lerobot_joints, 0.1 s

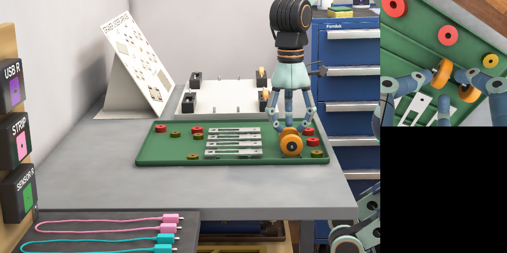R joints -56 28 100 -13 45 -32, 266 418 822, 1 1 -100, -11 99 0, 36, tips 0 -26 147, 22 13 147, -23 13 146. Torso joints 159. Base. Camera 208 1843 1238, 19 -94 -28, -98 -19 -4
{"j1.pos": -55.8, "j2.pos": 28.2, "j3.pos": 100.4, "j4.pos": -13.3, "j5.pos": 45.3, "j6.pos": -31.9, "grip.pos": 25, "thumb_x.pos": 0.0, "thumb_y.pos": -25.9, "thumb_z.pos": 146.7, "index_x.pos": 22.1, "index_y.pos": 12.6, "index_z.pos": 146.6, "middle_x.pos": -22.8, "middle_y.pos": 13.5, "middle_z.pos": 146.5, "t1.pos": 159.4, "forward.pos": 0.0, "left.pos": 0.0, "turn_left.pos": 0.0}

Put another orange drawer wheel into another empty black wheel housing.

{"j1.pos": -55.6, "j2.pos": 29.2, "j3.pos": 100.7, "j4.pos": -13.6, "j5.pos": 44.0, "j6.pos": -31.7, "grip.pos": 25, "thumb_x.pos": 0.0, "thumb_y.pos": -25.1, "thumb_z.pos": 146.7, "index_x.pos": 21.7, "index_y.pos": 12.5, "index_z.pos": 146.6, "middle_x.pos": -22.1, "middle_y.pos": 13.0, "middle_z.pos": 146.5, "t1.pos": 159.4, "forward.pos": 0.0, "left.pos": 0.1, "turn_left.pos": 0.0}
